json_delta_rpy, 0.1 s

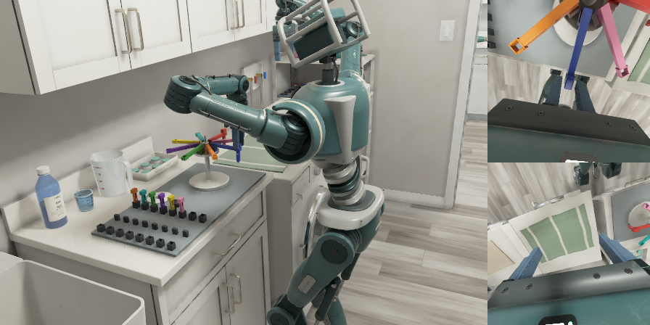R 346 -331 418, 0 0 -100, 0 100 0, 110. L 317 87 183, 5 0 -100, 9 -100 1, 26. Base. Camera -471 1254 680, 51 -77 -37, -85 -53 -6

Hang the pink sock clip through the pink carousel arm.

{"left": {"position": {"x": -0.1, "y": 0.0, "z": 0.3}}}
